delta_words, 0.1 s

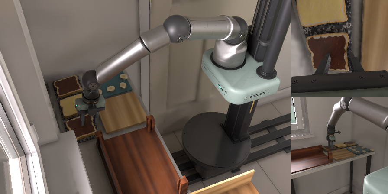R -244 1076 904, -17 98 -7, 91 18 36, 45. Base. Camera 1118, -1 72 70, 100 1 0

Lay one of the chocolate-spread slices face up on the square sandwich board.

R left 2 down 13 tipright 2
